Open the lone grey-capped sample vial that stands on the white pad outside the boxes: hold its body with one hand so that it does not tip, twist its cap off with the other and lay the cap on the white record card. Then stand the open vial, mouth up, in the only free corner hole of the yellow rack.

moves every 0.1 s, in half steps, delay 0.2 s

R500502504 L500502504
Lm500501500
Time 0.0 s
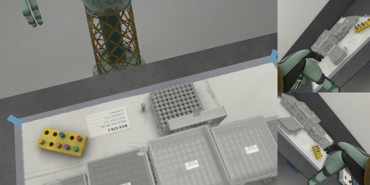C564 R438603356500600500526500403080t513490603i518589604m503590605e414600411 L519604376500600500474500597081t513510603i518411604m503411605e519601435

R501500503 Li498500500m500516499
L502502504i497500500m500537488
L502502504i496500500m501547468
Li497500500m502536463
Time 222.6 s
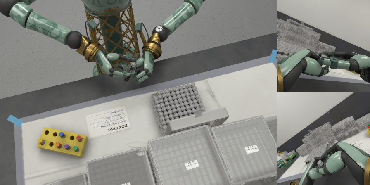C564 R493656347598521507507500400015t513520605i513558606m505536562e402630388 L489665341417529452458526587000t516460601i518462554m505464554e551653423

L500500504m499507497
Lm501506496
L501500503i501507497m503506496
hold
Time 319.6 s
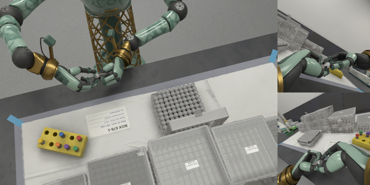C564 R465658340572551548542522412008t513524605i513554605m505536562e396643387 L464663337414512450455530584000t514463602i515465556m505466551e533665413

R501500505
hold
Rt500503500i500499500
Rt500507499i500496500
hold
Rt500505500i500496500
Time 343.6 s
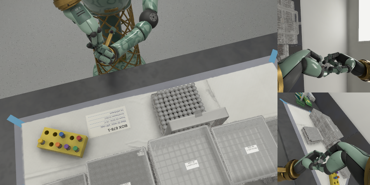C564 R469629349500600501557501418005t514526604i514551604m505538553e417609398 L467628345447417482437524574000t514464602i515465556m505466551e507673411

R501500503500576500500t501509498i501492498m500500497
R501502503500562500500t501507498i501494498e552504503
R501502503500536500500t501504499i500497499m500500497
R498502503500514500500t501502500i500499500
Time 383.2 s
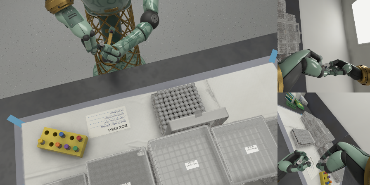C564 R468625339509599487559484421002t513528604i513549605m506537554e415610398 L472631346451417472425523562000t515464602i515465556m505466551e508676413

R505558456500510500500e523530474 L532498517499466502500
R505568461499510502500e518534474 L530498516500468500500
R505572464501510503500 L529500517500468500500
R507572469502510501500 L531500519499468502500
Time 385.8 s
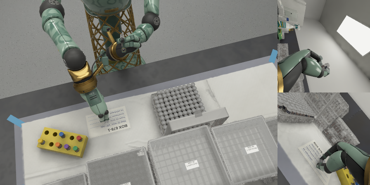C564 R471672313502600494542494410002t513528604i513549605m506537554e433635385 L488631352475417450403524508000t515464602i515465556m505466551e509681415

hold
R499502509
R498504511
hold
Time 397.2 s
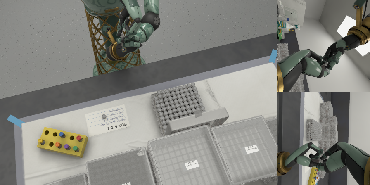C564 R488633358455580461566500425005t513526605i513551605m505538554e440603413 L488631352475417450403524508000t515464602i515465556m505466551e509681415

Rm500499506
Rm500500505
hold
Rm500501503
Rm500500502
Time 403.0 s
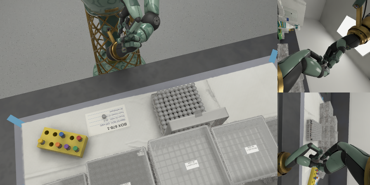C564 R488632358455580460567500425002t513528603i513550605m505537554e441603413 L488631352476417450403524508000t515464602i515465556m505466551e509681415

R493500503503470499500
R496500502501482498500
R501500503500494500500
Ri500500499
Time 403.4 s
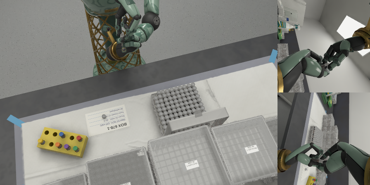C564 R487632358465581453581501442002t513528603i513550605m505537554e432601411 L488631352475417450403524508000t515464602i515465556m505466551e509681415

hold
hold
Rt499497501i499504501m500500508
Rt500504500i500498500m500500507
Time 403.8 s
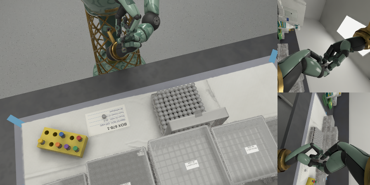C564 R487632358465581452582501443002t513528603i513550604m505537554e432601410 L488631352476417450403524508000t515464602i515465556m505466551e509681415

Rt501511497i502490497m500500503
Rt502518494i503483494m500500498
Rt500495501i499504501m500500502
Ri498506502m500500502
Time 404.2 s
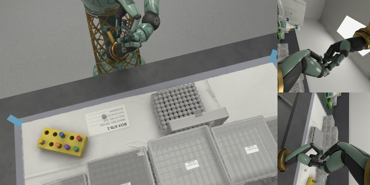C564 R487632358465581452582501443000t513530603i514548604m506536560e432601410 L488631352475417450403524508000t515464602i515465556m505466551e509681415

Rt499493501i498507502m500501503
Rt499496501i499503501
Rt500501500i500498500
Rt501511498i502489497m500500499
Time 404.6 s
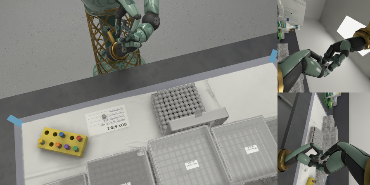C564 R487632358465581452582501443008t513525604i513554606m506537561e432601410 L488631352475417450403524508000t515464602i515465556m505466551e509681415

Rt501505500i501495500m500500501
Rt501508498i501492498m500499500
Rt502517493i503482492m500500498
Rt503527486i505474485
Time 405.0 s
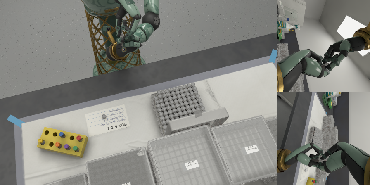C564 R487632358465581452582501443001t513529604i513549605m506537562e432601410 L488631352475417450403524508000t515464602i515465556m505466551e509681415

Rt503523489i504478488m500500497
Ri502478489m500500497
Rt503522490
Rt503520491i504480491m500500497
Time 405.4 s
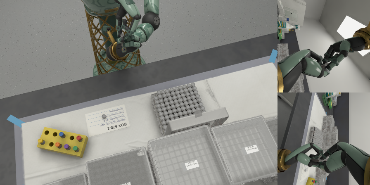C564 R487633358465581452582501443000t513531604i514547604m506537559e432601410 L488631352475417450403524508000t515464602i515465556m505466551e509681415

Rt502518493i503482492
Rt502516494i503484493m500500497
Rt502513495i503487494
Rt502511496i502489495m500500498
Rt502510497i501490496m500501498
Rt501512496i500488495 Lt495504499i503505501m500499506
Rt502516494i502485493 Lt492517500i503505500m500499508
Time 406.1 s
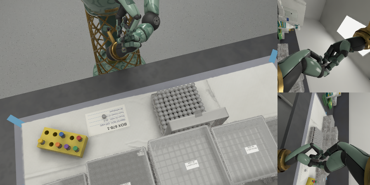C564 R487632358465581452582501443000t513530604i515548605m506537554e432601410 L488631352476417450403524508000t515464602i515465556m505466551e509681415

Lt492518500i503506499m500499508
Rt503518493 Lt495521499i503505500m500499503
Rt504519492i500484493 Lt501520499i501503501m500500497
Rt505520491i499483492 Lt507517500i499500503
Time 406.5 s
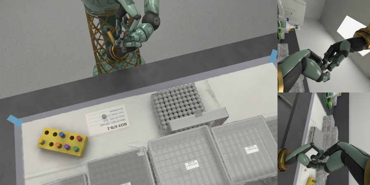C564 R487632358465581452582501443000t512530604i517546604m506538553e431601410 L488631352475417450403524508000t509477602i518470556m505466558e509681415

Rt507520492 Lt508511501i497496502m500501496
Rt507518492i504482492 Lt503502501i497493502
Rt506516494i503483493 Lt499495501i498493502
Rt504515494i503485494 Lt497493501i499494501
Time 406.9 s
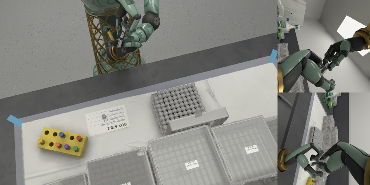C564 R487632358465581452582501443000t512531604i514547605m506538553e432601410 L488632352475417450403524508018t514498602i517470558m505466554e509681415

Rt501514495i503486494 Li500498499
Rt500512496i502487495 Lt500498501i501503498
Rt500511496 Lt501500501
Ri500488495 Li501504499
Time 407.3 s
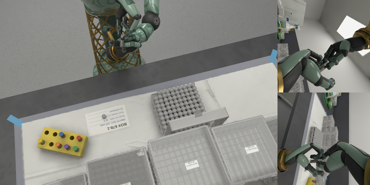C564 R487632358465581452582501443000t516531604i515548605m506538553e432601410 L488631352475417450403524508015t512493603i516463559m505466554e509681415

Ri501489495
Rt500510497i501489496 L498500503i501503499
Rt501511496i502489496 Li500503499
Rt501514495i502487495 Li500503498
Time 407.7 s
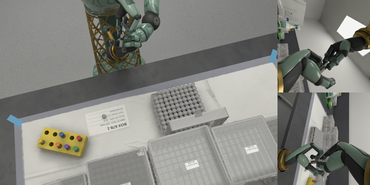C564 R487632358465581452582501443000t515530604i513547605m506538553e432601410 L488631352475417450403524508013t512493604i517468558m505466554e509681415

L501498503
Rt501513495 Li499499500
Ri502488495 Li499497501
R500496504 Li499495502
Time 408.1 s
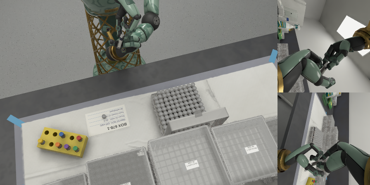C564 R487632358465581452582501443000t514530604i513547605m506538553e432601410 L488632352475417450403524508011t513492604i517471556m505466554e509681415

R498492503500502500500t501512496 Li500494503
R498484503500510496500 Li501495503
R500478504500518496500t501513496i502486495 Lt500501500i501500501
R499474502499524497500 Li500503499
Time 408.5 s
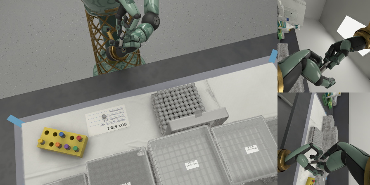C564 R487632358465581453582501442000t514531604i513548605m506538553e432601411 L488631352475417450403524508014t513492604i516466558m505466554e509681415

R497474501500526500500 Li500504498
R494482499499522502500t501511496i502488495
R490492497496514502500t501508497i502491496
R489496496496508502500t500505498i501494497
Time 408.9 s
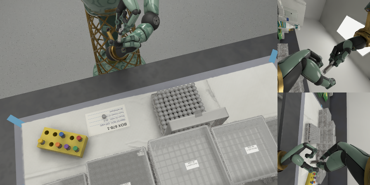C564 R487626358460582459571500430000t514531604i513548605m506538553e438601413 L488631352476417450403524508014t513494604i517467558m505466554e509681415

R488496493496502502500i501495498
R490496494497500505500t501509497i501492497m500500501e501508487
R489498496497500505500t501514495i502486495
R490498497t502519492i503481491
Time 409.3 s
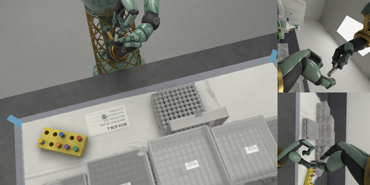C564 R485625356455580460566499425001t513530604i513548605m506538553e440602413 L488631352476417450403524508014t513493604i517468557m505466554e509681415

R492498498t502519492i504481491
Rt502518493i503482492m500500499
Ri502483492 Lt504499500
Rt502517494i503484493
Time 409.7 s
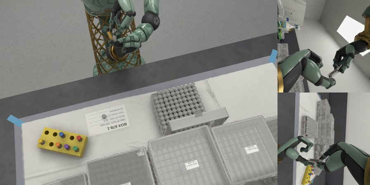C564 R483624355454579459566500425000t513531604i515547605m506538554e439602412 L488631352475417450403524508014t513494604i517468557m505466554e509681415

Rt502515494i503485494
R501500503t502514495i503487495 Lt504499500
R500496504499500497500t501513496i501487495 L498504503
R500490504500500496500t502511496 L498510503t501499499
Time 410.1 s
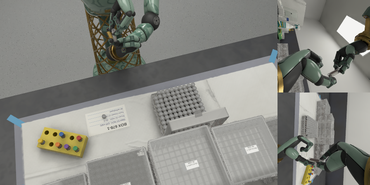C564 R483624355454579459566500425000t513530604i515547605m506538553e439602412 L488631352475417450403524508014t516493604i517468557m505466554e509681415

R500482500i499489495 L498516503t495502500
R497480493501500498500t504510497i501490496 L500520504t495502500
R486488485t503509497i501492497 L503518507t496501501
R473496475500498500500i501491497 L504514509
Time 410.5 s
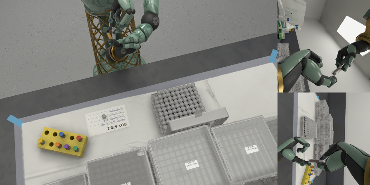C564 R483622355455580460566499425000t512530604i514547605m506538553e439602412 L487634352475417450403524508013t517493604i517468557m505466554e508681415

R459500464498496499500t501510497 L510506515t499499500
R449502453498494499500 L517502522
R445504448i502490496 L529502529
R445510448499496502500t501509497 L538502534
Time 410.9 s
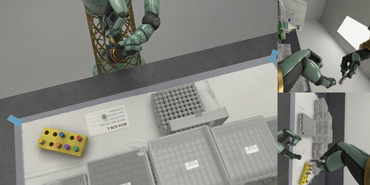C564 R478620349457580459567499426000t514530604i513548605m506538553e436603410 L489637354475417450403524508014t513494605i517468557m505466554e510683417

R446518447i501491497 L540500538e539522524
R442528444500498500500 L540500538e536520526
R441536446500498500500 L538502537
R441542446 L537502536
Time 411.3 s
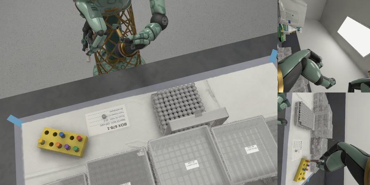C564 R466622336458580458569499428000t514530604i514548605m506538553e428605404 L496637360475417449403524509014t513493604i517468557m505466554e519688422

R443542447498498499500 L531500530
R442542449498496499500t500507498i501492497e469538465 L526500523
R441542451 L515500514
R441544451499498502500t500506498i501493497
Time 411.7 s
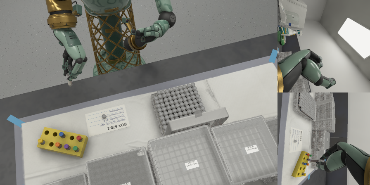C564 R453631323459580457570498429000t514530604i513548605m506538553e420609398 L504638367475417449403524509014t513493604i517468557m505466554e527691427

R442544453499496502500
R446546458t501508497i501492497
R455546462500498500500t501511496i502490496
R467546466t501515495i502486495
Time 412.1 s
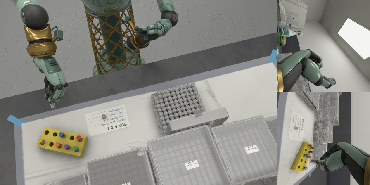C564 R440641311460580456572499431001t513529604i513548605m506538553e414617392 L505638369475417450403524508014t513493604i517468557m505466554e529691429

R479540476t502516494i503484493
R489530487t502517494i503483493
R497516498t502515494i503484493
Rt502514495i502486494
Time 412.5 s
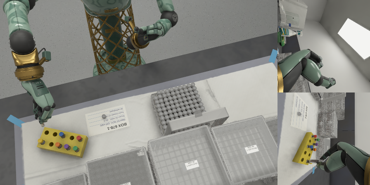C564 R432650302460580456573499432000t513530604i513547605m506538553e414625387 L505638368475417450403524508014t513493604i517468557m505466554e529691429

Rt501512496i500487495
R502500508t502511496i500488495
Rt502510497i501489496
R500506504501502494500t502509497i502490496
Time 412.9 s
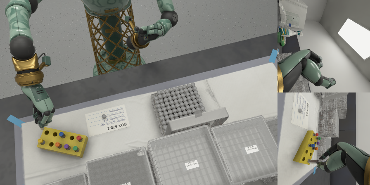C564 R432652301460580456573499432000t513530604i515547605m506538553e415626387 L505638369475417450403524508014t513493604i517468557m505466554e529691429

R498512503504506486500i501491497
R496516502503508483500t501508498i501492497
R496518502503510483500
R496516502505508484500t501507498
